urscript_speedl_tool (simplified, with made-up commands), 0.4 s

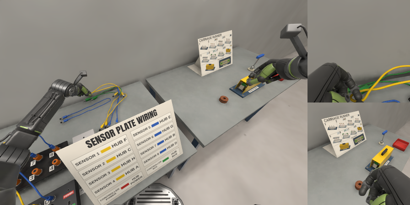R 361 280 367, -37 88 29, 63 1 77, 11, tips 17 29 106, 17 65 108, 6 44 74, -10 40 66, -22 39 60. L -392 510 527, 31 91 28, 68 0 -73, 0, tips 18 -36 106, 19 -50 108, 7 -44 66, -10 -42 59, -22 -40 54. Base. Head 0 48. Camera 621, 0 75 67, 100 0 0

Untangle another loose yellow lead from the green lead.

right: speedl(in_tool([0.000, 0.000, 0.000, 0.00, 0.00, 0.00]), a=5)
right: rq_move(227)
right: set_thumb([0.000, 0.000, 0.000])
right: set_index([0.000, 0.000, 0.000])
right: set_middle([0.000, 0.000, 0.000])
right: set_ring([0.000, 0.000, 0.000])
right: set_little([0.000, 0.000, 0.000])
left: speedl(in_tool([-0.187, -0.067, 0.106, 0.00, 0.00, 0.00]), a=5)
left: rq_move(255)
left: set_thumb([-0.001, -0.005, 0.000])
left: set_index([0.001, 0.003, -0.001])
left: set_middle([0.000, 0.000, -0.003])
left: set_ring([0.000, 0.000, -0.002])
left: set_little([0.000, 0.000, 0.000])
set_base([0.000, 0.000, 0.000])
set_head([0.00, 0.00])
